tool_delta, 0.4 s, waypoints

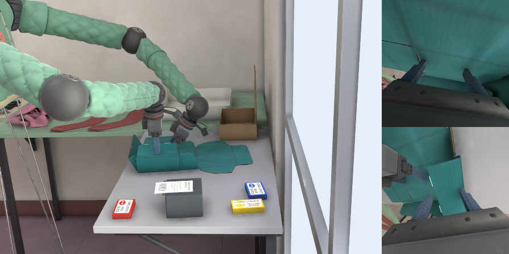R -156 638 1696, -1 97 22, 3 22 -97, 66. L -123 718 1836, -57 82 0, 0 0 -100, 90. Base. Camera 736, -2 32 95, 100 5 0

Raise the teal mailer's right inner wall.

R500429482482500500474 L502499514500499500501 B500500500
